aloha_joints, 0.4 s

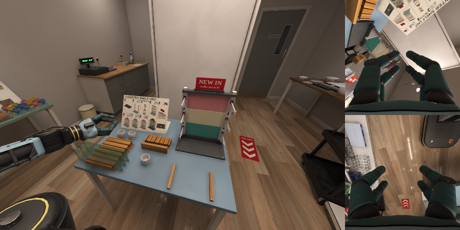R joints 97 133 -85 130 93 -101 -93, 200 -500 984, 0 0 -100, 0 100 0, 68, tips 19 -42 131, 19 42 131, -19 42 131, -19 -42 131. L joints 77 132 -95 120 14 21 -56, 400 523 1069, 97 -13 -19, 23 77 60, 12, tips 19 15 131, 19 -14 131, -19 -14 131, -19 14 131. Torso joints 678. Base. Head 28 32. Camera 129 42 1400, 75 40 -53, 47 -88 0
[1.338, 2.313, -1.655, 2.086, 0.243, 0.375, -0.978, 0.11, 0.019, 0.015, 0.131, 0.019, -0.014, 0.131, -0.019, -0.014, 0.131, -0.019, 0.014, 0.131, 1.693, 2.327, -1.490, 2.267, 1.617, -1.756, -1.627, 0.61, 0.019, -0.042, 0.131, 0.019, 0.042, 0.131, -0.019, 0.042, 0.131, -0.019, -0.042, 0.131, 0.678, 0.000, 0.000, 0.000, 0.489, 0.558]

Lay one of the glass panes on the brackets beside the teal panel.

[1.153, 2.199, -1.508, 1.914, 1.106, -0.298, -0.482, 0.11, 0.019, 0.015, 0.131, 0.019, -0.014, 0.131, -0.019, -0.014, 0.131, -0.019, 0.015, 0.131, 1.693, 2.325, -1.488, 2.266, 1.618, -1.758, -1.626, 0.61, 0.019, -0.042, 0.131, 0.019, 0.043, 0.131, -0.019, 0.043, 0.131, -0.019, -0.043, 0.131, 0.677, 0.000, 0.000, 0.000, 0.489, 0.558]
